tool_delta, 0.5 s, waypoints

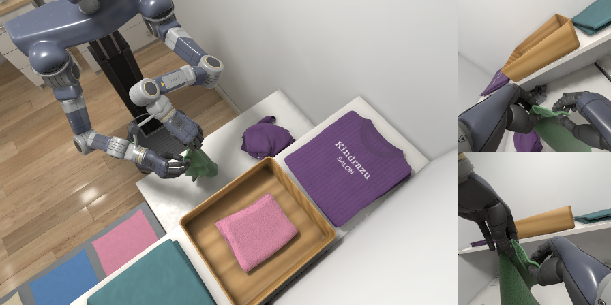R -155 924 338, 88 42 22, 41 -43 -81, 0, tips 15 43 123, 21 57 126, 5 56 125, -13 52 122, -27 54 109. L -135 872 369, 15 99 -9, -81 17 56, 2, tips 15 -41 123, 22 -59 126, 4 -58 125, -13 -55 122, -28 -57 110. Base. Camera 1286, 0 93 37, 100 0 0

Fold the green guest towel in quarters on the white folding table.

R500500500501500499500t502515494i499488496m500495498r500500500l500500500 L500500500500500500513t500509501i499497500m500496500r500494500l500493500 B499500500
